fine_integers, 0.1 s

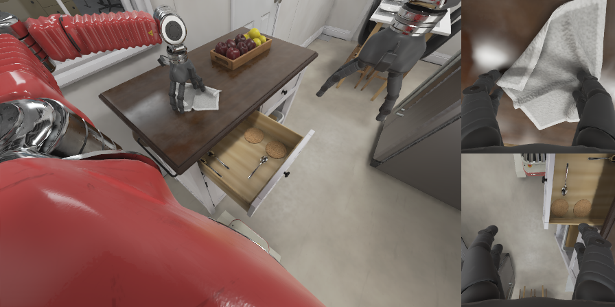R 544 1 1061, 0 0 -100, 0 100 0, 126, tips 18 -74 147, 18 74 147, -18 74 147, -18 -74 147. L 400 496 920, 2 3 -100, 98 18 2, 126, tips 19 71 147, 18 -71 147, -18 -71 147, -18 71 146. Camera 92 43 1320, 42 33 -84, 62 -79 0
54383,78,106097,5,-31394,4,12610,1842,-7382,14668,1842,7363,14674,-1842,7363,14674,-1842,-7363,14674,39953,49616,92034,-20003,-24089,-557,12610,1885,7106,14669,1842,-7105,14670,-1842,-7135,14667,-1842,7143,14639

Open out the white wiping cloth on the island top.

54382,77,106099,11,-31390,9,12610,1842,-7381,14668,1842,7362,14674,-1842,7362,14674,-1842,-7362,14674,40253,49666,92048,-20004,-24090,-567,12565,1892,7108,14670,1842,-7008,14617,-1842,-7195,14678,-1842,7136,14646
